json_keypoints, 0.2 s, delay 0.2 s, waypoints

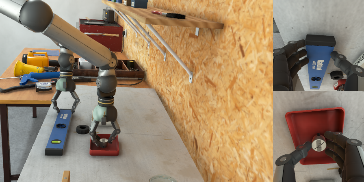R 552 -476 772, 1 1 -100, -94 35 -1, 31, tips 0 -24 145, 23 22 146, 0 24 147, -23 22 146. L 486 -133 773, -9 -27 -96, 94 -35 2, 53, tips 0 37 145, 23 -35 147, 0 -34 146, -23 -29 146. Base. Camera 147 -1470 1320, 45 84 -30, 89 -45 8
{"right": {"points": [551.1, -477.3, 891.7, 575.9, -485.1, 771.8, 528.4, -467.3, 771.6], "thumb": [0.0, -24.1, 144.6], "index": [23.0, 21.6, 146.4], "middle": [0.0, 24.3, 146.5], "ring": [-23.0, 21.9, 146.0]}, "left": {"points": [495.8, -100.1, 887.9, 519.6, -145.7, 773.5, 451.5, -120.4, 772.3], "thumb": [0.0, 36.7, 144.5], "index": [23.0, -34.9, 146.8], "middle": [0.0, -33.7, 146.4], "ring": [-23.0, -28.8, 145.7]}, "base": [0.0, 0.0, 0.000]}

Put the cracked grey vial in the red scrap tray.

{"right": {"points": [551.4, -478.1, 893.7, 578.3, -486.0, 773.7, 526.1, -466.4, 773.7], "thumb": [0.0, -26.4, 144.7], "index": [23.0, 23.5, 146.3], "middle": [0.0, 27.3, 146.7], "ring": [-23.0, 23.9, 146.0]}, "left": {"points": [497.1, -102.4, 884.7, 512.2, -144.4, 769.6, 457.5, -123.9, 769.7], "thumb": [0.0, 19.7, 141.6], "index": [23.0, -23.6, 144.8], "middle": [0.0, -22.9, 144.5], "ring": [-23.0, -19.7, 143.2]}}
